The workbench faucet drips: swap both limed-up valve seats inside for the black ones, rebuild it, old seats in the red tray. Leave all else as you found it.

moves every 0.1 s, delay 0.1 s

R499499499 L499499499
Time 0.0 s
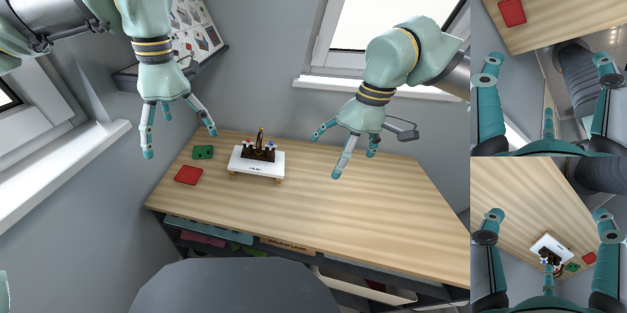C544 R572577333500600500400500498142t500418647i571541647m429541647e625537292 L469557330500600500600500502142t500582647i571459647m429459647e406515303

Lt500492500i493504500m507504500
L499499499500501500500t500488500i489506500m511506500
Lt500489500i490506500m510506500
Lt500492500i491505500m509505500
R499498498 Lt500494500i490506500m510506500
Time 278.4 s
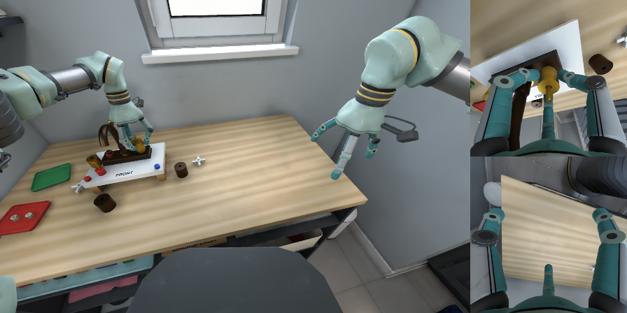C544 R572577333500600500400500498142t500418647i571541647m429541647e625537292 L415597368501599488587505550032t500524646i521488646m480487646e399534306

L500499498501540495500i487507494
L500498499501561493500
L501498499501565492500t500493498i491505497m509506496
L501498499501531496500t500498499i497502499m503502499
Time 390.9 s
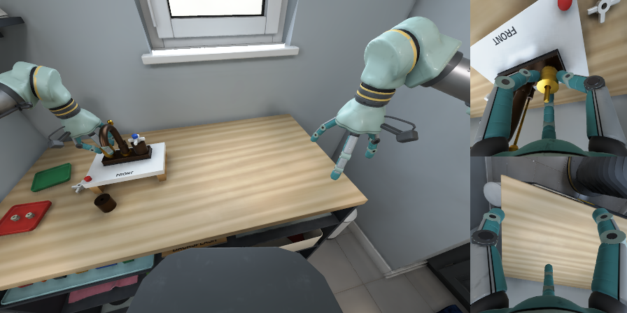C544 R572577333500600500400500498142t500418647i571541647m429541647e625537292 L390597361509599513402511483031t500523646i520488646m479489646e374543284

L501499499498472497500t500501500i502499500m499499500
L501499499495442493500t500503499i503499500m498498499
L501499499495439492500t500500501i499500501m501500500
L500498499496456494500t500497500i497502500m505502499
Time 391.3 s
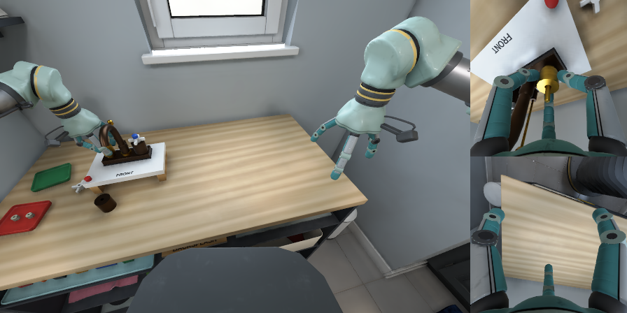C544 R572577333500600500400500498142t500418647i571541647m429541647e625537292 L390597362509599513408513463036t500526646i523487646m477488646e374544284

L500499498499486498500t500491497i490506496m511506496
L500499498502522503500t500487495i485509493m516509493
L501498498505550507500t500491496i488506494m511508494
L501498499506567509500t500493498i491505496m510506496
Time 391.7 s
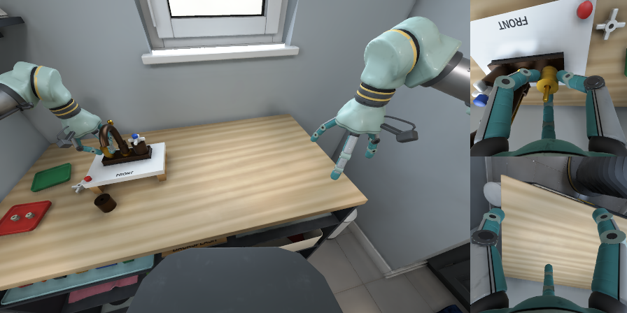C544 R572577333500600500400500498142t500418647i571541647m429541647e625537292 L390597361509599513414514451030t500523646i520488646m480488646e374544284

L501498499505554507500t500496499i495503498m506503498
L500498499501513502500t500499500i500501500m501500500
L500498499498472496500t500501500i502500501m500499500
L500498499495442492500t500502499i503499500m499498499
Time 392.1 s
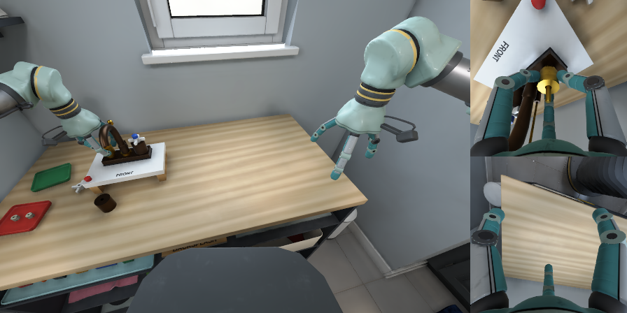C544 R572577333500600500400500498142t500418647i571541647m429541647e625537292 L390597362509599513401510493032t500524647i521488646m479488647e374543284

L500499499495439492500t500498499i498501500m502501499e502502504
L501499498496456494500t500499500i498500500m500501500
L501499498499486498500t500497499i495502498m505503498
L501498499502522503500t500493497i489506495m511506495
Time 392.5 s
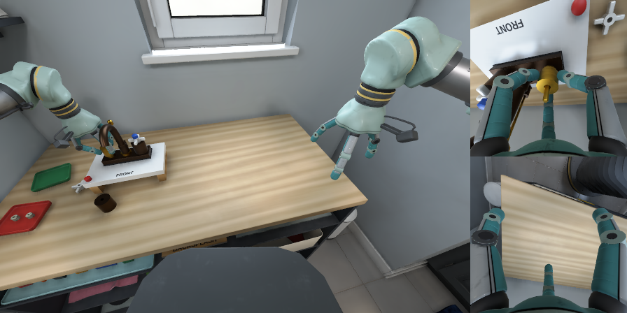C544 R572577333500600500400500498142t500418647i571541647m429541647e626537292 L390597362509599513418515444034t500524646i522488647m479487646e374544284

L501498499505550507500t500490496i487507494m514508494
L500498499506567509500t500493497i491506496m511506495
L500498499505553507500t500496499i495503498m506503498
L500498499501513502500t500499500i500500501m501500500
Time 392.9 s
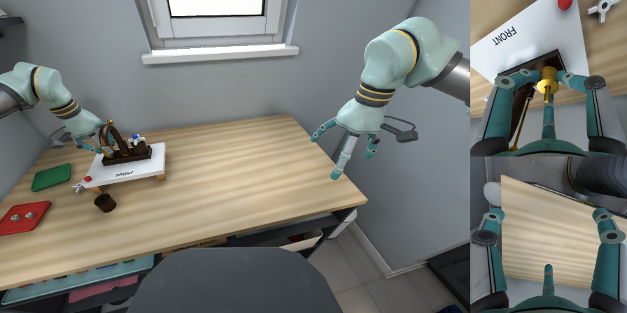C544 R572577333500600500400500498142t500418647i571541647m429541647e625537292 L390597361509599513402511484031t500523646i520488645m480489646e374543284

L500498499498472497500t500501500i502499500m499499500
L501498499495442493500t500502500i502499500m498499500
L501499498495439492500t500499500i497501499m503502499
L501499498496456494500t500494499i492504498m508505498
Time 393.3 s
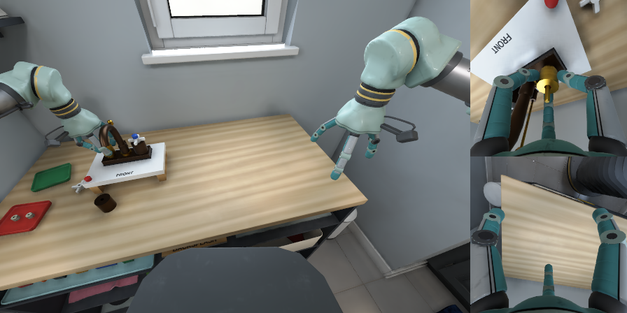C544 R572577333500600500400500498142t500418647i571541647m429541647e625537292 L390597362509599513405512472035t500525646i522487646m478487646e374543284

L500499498499486498500t500490497i488507496m513508495
L500499499502522503500
L500499499505550507500t500493498i491505497m509506496
L501498499506567509500t500495498i493504497m507505497
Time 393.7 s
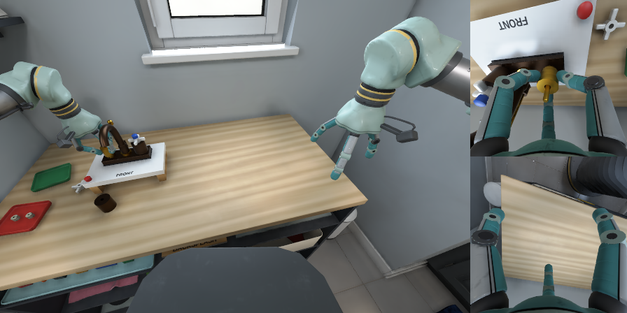C544 R572577333500600500400500498142t500418647i571541647m429541647e625537292 L390597361509599513414514451031t500523646i520488646m480488646e374544284

L500498499505554507500t500497499i496502499m504503499
L500499499501513502500t500499500i500501500m501500500
L500499499498471496500t500501500i502500501m500499500
L501499499495442492500t500502499i503499500m499498499
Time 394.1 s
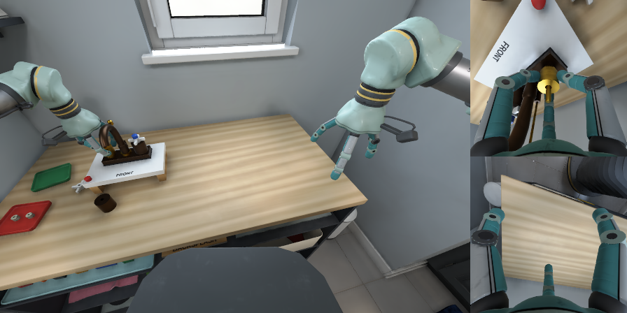C544 R572577333500600500400500498142t500418647i571541647m429541647e625537292 L390597362509599513401510493033t500524647i521487646m478488647e374543284

L501499499495439492500t500498499i498501499m502501499e502502504
L500499499496456494500t500499500i499500500m501501500
L501498499499486499500t500496499i495503498m506504498
L501498499502522503500t500492497i489506496m511507495
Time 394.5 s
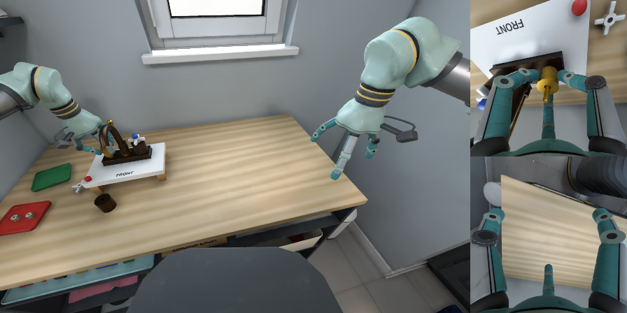C544 R572577333500600500400500498142t500418647i571541647m429541647e626537292 L390597362509599513420515442034t500524646i522488646m479487647e374544284

L501498499505550507500t500488495i484509493m515509492
L500498498506567509500t500493497i490505496m510505496
L500498498505554507500t500496499i495503498m505502498
L500498499501514502500t500500501i500501500m501500500
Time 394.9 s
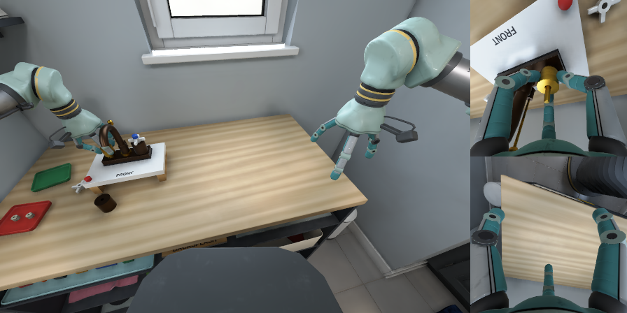C544 R572577333500600500400500498142t500418647i571541647m429541647e625537292 L390598361509599513402511484031t500523646i520488646m479489646e374543284

L500498499498472496500t500502500i502500500m499499500
L500498499495442493500t500503499i503499500m499499499
L501499499495439492500t500499500i499500501m501500500
L501499499496456494500t500496500i496501500m505502499
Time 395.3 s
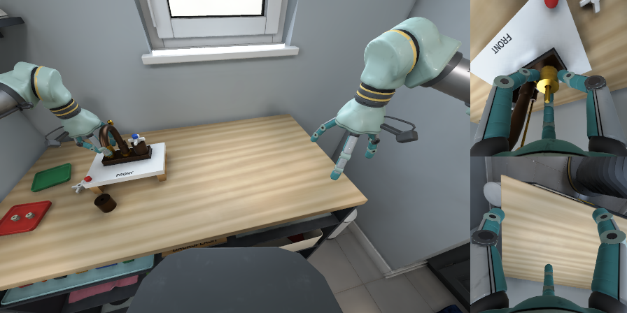C544 R572577333500600500400500498142t500418647i571541647m429541647e625537292 L390597362509599513408513463036t500526646i523487646m478488646e374544284

L501499499499486498500t500491498i490505497m511506496
L501498498502522503500t500488495i485509493m516509493
L501498498505549507500t500490496i488507494m512508494
L501498498506567509500t500493497i492505496m509506496
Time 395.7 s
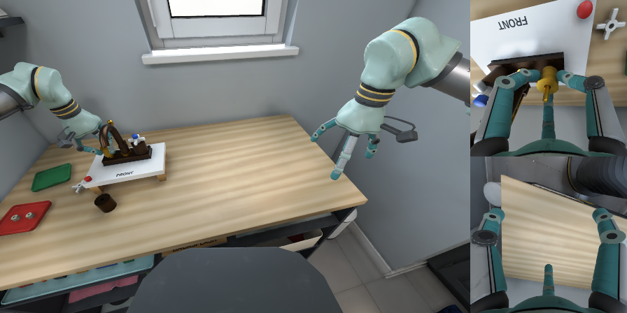C544 R572577333500600500400500498142t500418647i571541647m429541647e626537292 L390598362509599513414514451030t500523646i520488646m480489646e374544284

L500498499505553507500t500496499i496503498m505503498
L500498499501514502500t500499500i500500501m501500500
L500498499498472496500t500501500i502500501m500499500
L500498499495442492500t500502499i503499500m499498499
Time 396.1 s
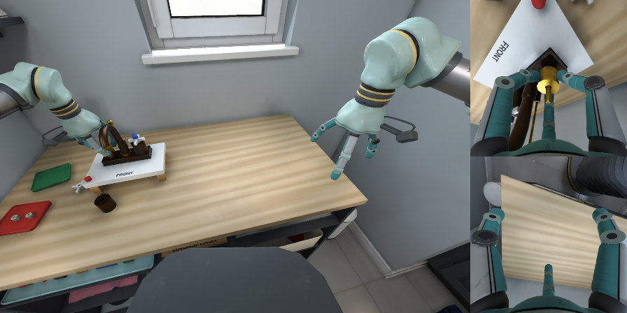C544 R572577333500600500400500498142t500418647i571541647m429541647e625537292 L390597361509599513401509496032t500524647i520487646m479489647e374543284

L501499499495439492500t500498499i499501499m502501499e502502503
L501499498496456494500t500499500i498501500m500501500
L501499498498476497500t500496499i494503498m505504498
Lt500492497i488506495m511507495
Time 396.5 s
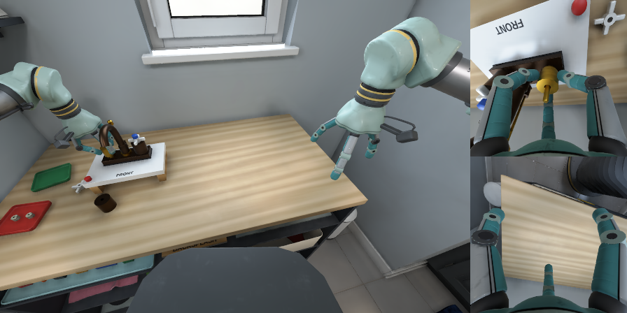C544 R572577333500600500400500498142t500418647i571541647m429541647e626537292 L390597362509599513418515445034t500524646i522488646m479487646e374544284

Lt500488495i484509492m516509492
L500498499i486508494m515509493
Li486507494
Lt500490496
Lm513508494
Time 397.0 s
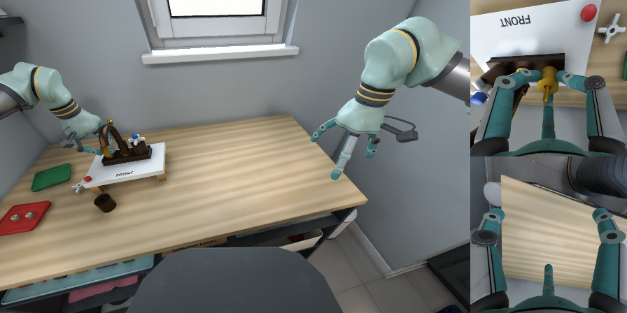C544 R572577333500600500400500498142t500418647i571541647m429541647e625537292 L390597361509599513423515438030t500523645i520489646m481488646e374544284

Li487507494
Lt500491496
Li487506494m512508494
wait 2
L501497499502523503500
L501497499504545506500t500490496i486507493m513509493
L501497499506565509500
L500497499506566509500t500492497i490506495m511506495
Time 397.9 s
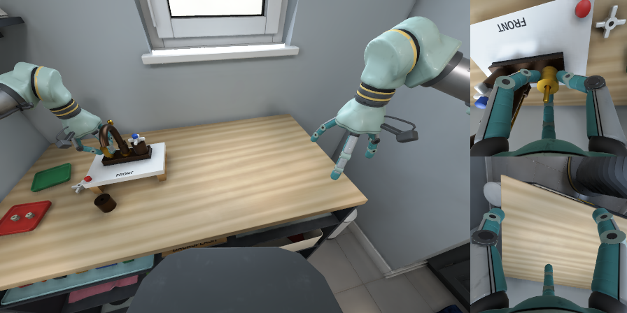C544 R572577333500600500400500498142t500418647i571541647m429541647e625537292 L390598361509599513410513459030t500523645i520488645m480489646e374543284

L500497499503531504500t500497499i497502499m504502499
L500497499500488498500t500501500i501500501m500499500
L500497499496451494500t500502500i502499501m499499500
L500498499495436492500t500499500i499500500m502501499
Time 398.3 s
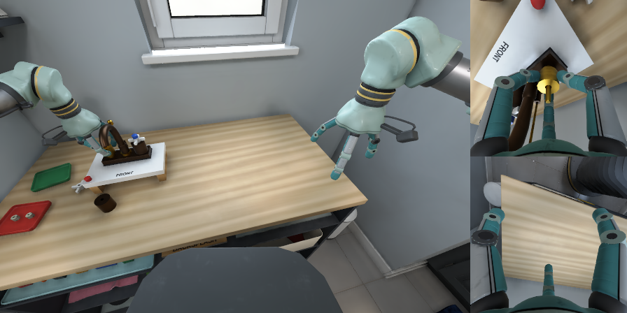C544 R572577333500600500400500498142t500418647i571541647m429541647e625537292 L390597362509599513402511486033t500524646i522488646m479488646e374543284

L501499499495448493500t500495499i493503498m508505498
L501499499498472496500t500492498i489505496m511507496
L501499498501509501500t500492497i488506495m511507495
L501499498504540505500i490505496m509506496
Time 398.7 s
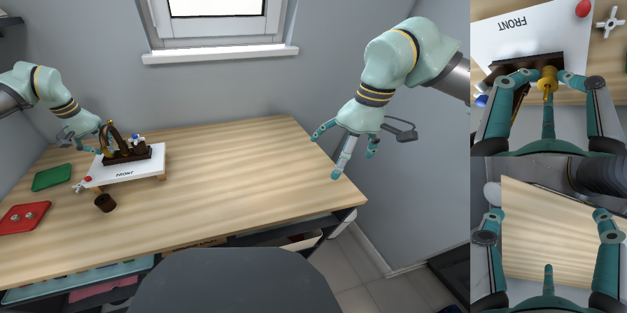C544 R572577333500600500400500498142t500418647i571541647m429541647e625537292 L390597362509599513421515441031t500524646i521489646m481488646e374544284

L501499498505561508500t500494498i492504497m507505497
L500499499506564509500t500496499i495504498m506503498
L500499499503531504500t500499499i498501499m503501499
L500499499499488499500t500501500i501500500m500499500
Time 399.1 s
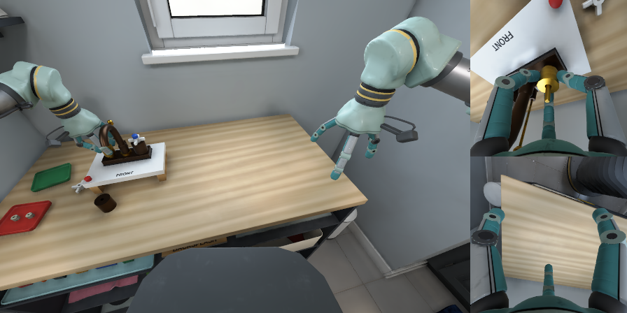C544 R572577333500600500400500498142t500418647i571541647m429541647e625537292 L390597362509599513401510492031t500524646i520488646m479489647e374543284

L500499499496452494500t500502500i502499501m499499500
L500499499494436492500t500499500i499500500m502501499e502502502
L500499499496448493500t500496499i494503498m507504497
L501498499498472496500t500491497i488506495m512507495
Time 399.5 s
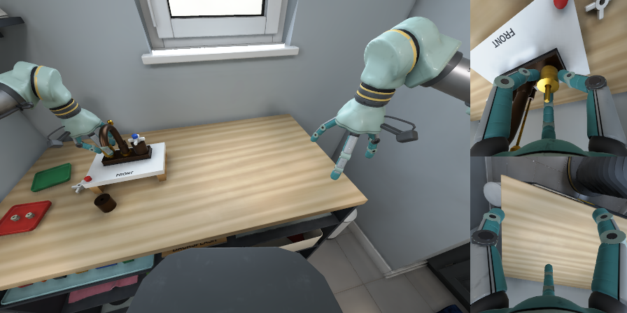C544 R572577333500600500400500498142t500418647i571541647m429541647e625537292 L390597362509599513412514454034t500525646i522487647m479488647e374544284

L501498498501508501500t500488496i484509493m516510493
L501498498503540505500t500490496i485507493m514509493
L501498498505561508500i487506494m512508494
L501498499506565509500t500494497i492505496m509505496
